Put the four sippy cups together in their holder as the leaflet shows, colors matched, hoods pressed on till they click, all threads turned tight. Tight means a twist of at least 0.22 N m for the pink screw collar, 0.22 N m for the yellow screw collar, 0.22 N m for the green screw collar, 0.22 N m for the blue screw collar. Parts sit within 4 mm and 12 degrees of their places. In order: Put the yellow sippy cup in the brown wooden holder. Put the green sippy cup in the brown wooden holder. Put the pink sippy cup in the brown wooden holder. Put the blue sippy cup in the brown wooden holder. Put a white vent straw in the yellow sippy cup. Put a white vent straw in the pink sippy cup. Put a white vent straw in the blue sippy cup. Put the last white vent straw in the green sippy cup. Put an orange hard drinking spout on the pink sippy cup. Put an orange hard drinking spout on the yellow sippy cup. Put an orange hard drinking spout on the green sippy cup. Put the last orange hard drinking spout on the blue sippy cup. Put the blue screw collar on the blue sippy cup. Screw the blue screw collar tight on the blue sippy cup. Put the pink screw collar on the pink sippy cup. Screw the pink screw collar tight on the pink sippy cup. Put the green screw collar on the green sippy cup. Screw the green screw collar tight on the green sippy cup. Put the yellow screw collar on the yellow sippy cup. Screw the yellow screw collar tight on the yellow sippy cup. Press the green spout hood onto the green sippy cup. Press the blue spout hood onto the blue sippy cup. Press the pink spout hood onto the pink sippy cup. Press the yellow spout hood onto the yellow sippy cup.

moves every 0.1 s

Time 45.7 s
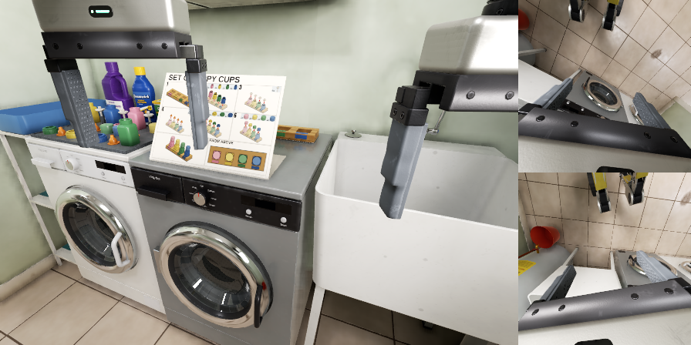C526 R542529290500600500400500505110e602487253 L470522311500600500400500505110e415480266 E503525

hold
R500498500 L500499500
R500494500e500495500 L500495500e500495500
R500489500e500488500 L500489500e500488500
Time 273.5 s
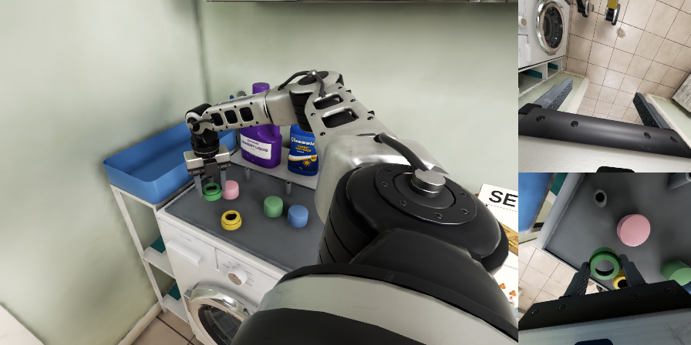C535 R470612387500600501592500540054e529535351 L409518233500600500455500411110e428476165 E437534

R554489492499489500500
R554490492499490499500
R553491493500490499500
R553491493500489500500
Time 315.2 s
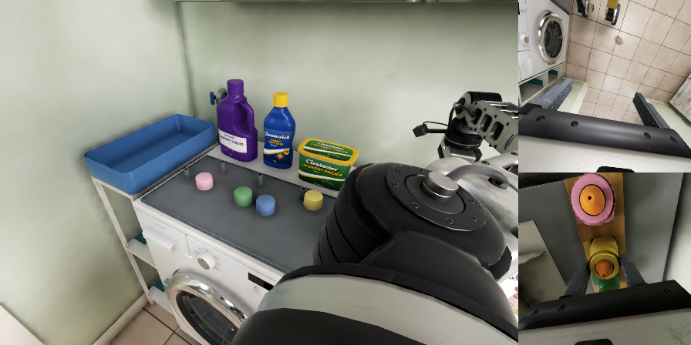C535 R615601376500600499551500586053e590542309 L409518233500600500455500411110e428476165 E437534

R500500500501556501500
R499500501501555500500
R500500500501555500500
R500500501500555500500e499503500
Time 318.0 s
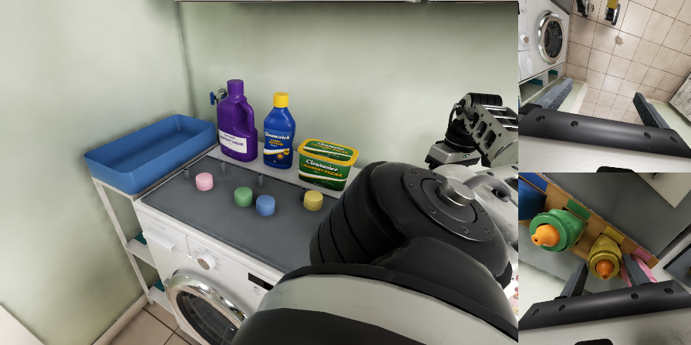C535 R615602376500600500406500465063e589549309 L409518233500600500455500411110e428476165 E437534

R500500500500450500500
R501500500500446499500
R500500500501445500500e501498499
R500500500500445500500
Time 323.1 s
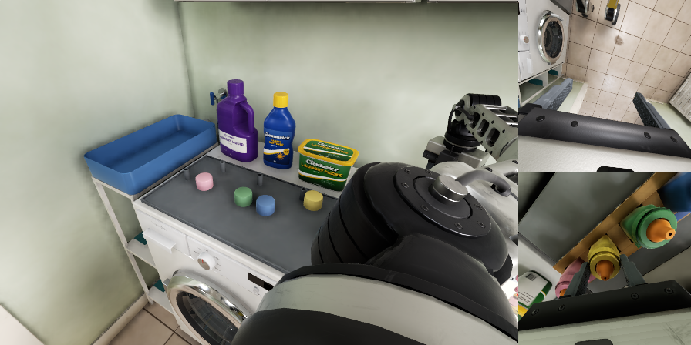C535 R615602376501600500555499417054e590546309 L409519233500600500455500411110e428476164 E437534

R500500501500543500500
R500500501500534500500
R500500501501525500500
R500500500501517500500
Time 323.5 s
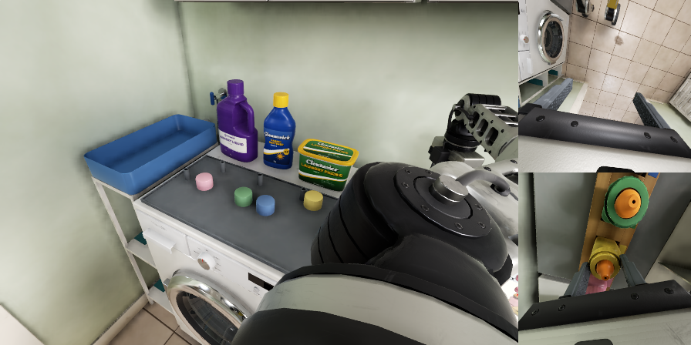C535 R615602376500600499496499400054e590546309 L409518233500600500455500411110e428476164 E437534

R500500501501513500500e499506498
R500500501501513500500
R500500501501513500500
R500500501501513500500
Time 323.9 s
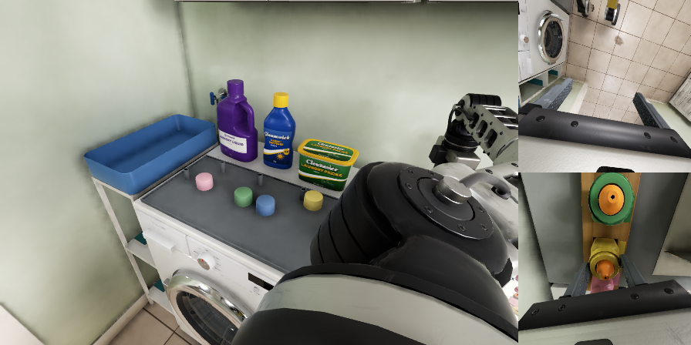C535 R615602376500600499479499402054e589548309 L409518233500600500455500411110e428476165 E437534

R500500501501513500500
R500500501501512500500
R500500502501509500500
R500500502501507500500
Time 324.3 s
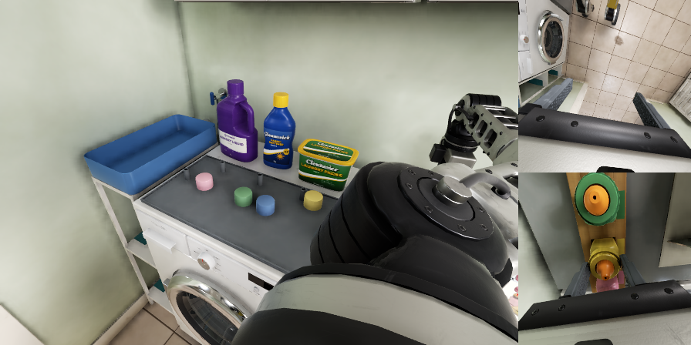C535 R615602376500600499461499408054e589548309 L409518233500600500455500411110e428476165 E437534

R500500501501506500500
R500500501501505500500
R500500501501505499500
R500500500500500500500
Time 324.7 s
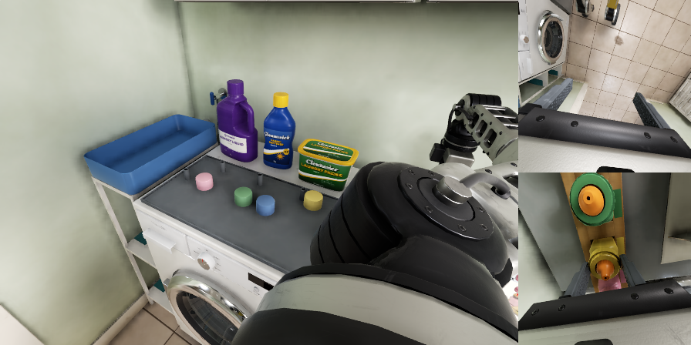C535 R615602376500600499455499410054e589548309 L409518233500600500455500411110e428476165 E437534

hold
hold
hold
hold
R500500500500500500512
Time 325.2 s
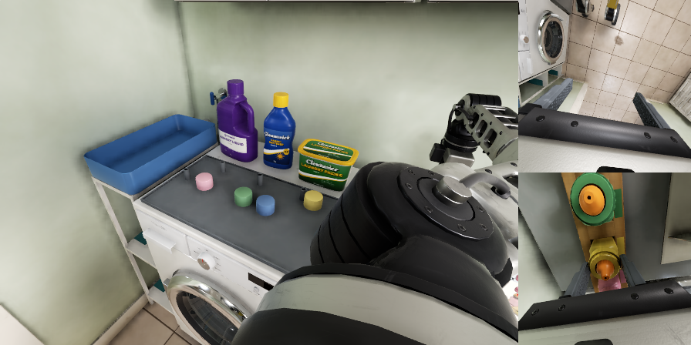C535 R615602376500600499457499410054e589548309 L409518233500600500455500411110e428476164 E437534

hold
hold
hold
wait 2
R499488500
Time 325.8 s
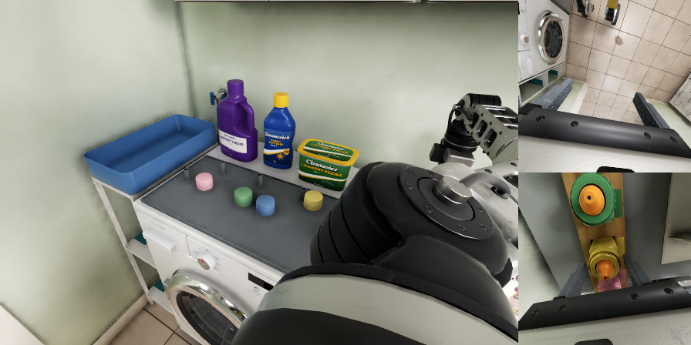C535 R615602376500600499457499410066e589548309 L409518233500600500455500411110e428476164 E437534

R497476500501499499500
R485471502501498499500
R471473504500497499500
R458480506499496498500e501497499
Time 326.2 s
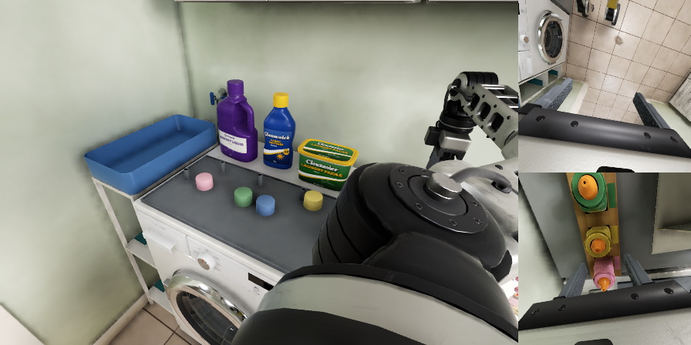C535 R606590377502600500460500408066e591543307 L409518233500600500455500411110e428476165 E437534

R450489507499495498500e499502501
R446497508499494498500
R446502508499494499500e496496510
R446505507499495499500e495493512
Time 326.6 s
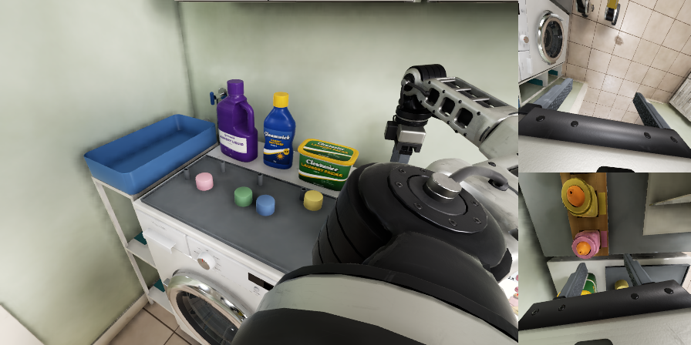C535 R584589380505600499467500405066e590543309 L409518233500600500455500411110e428476165 E437534

R446507507499495498500e492497516
R446509507499494498500
R446511508499494499500
R447512507499495499500
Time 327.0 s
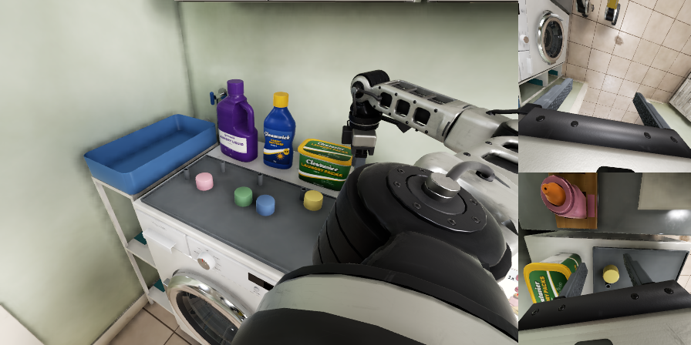C535 R560593383508600498475500403066e586542317 L409518233500600500455500411110e428476165 E437534

R447512507499495498500e481500526
R447512507500495498500e479501526
R447512508500494498500
R448512508500494498500
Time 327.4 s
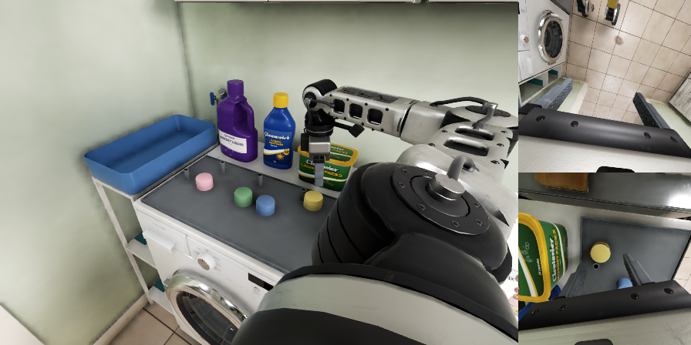C535 R538599387512599498483500401066e576541329 L409519233500600500455500411110e428476164 E437534

R448512507499495498500
R447512507500495499500
R447513508500494499500
R448513508500494498500
